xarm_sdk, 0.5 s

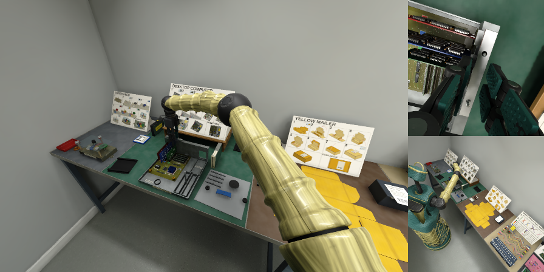R 982 41 149, 0 0 -100, 85 -52 0, 22. Base. Head -10 35. Camera 138 -15 726, 81 -14 -58, -17 -98 0
arm.set_servo_cartesian([982.2, 41.5, 149.2, 179.8, 0.0, 58.6])
arm.set_gripper_position(167)
base.move(0.0, 0.0, 0.0)
head.move(-10.0, 35.1)

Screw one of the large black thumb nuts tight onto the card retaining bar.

arm.set_servo_cartesian([982.4, 41.7, 192.3, 179.8, -0.1, 58.6])
head.move(-9.9, 35.0)
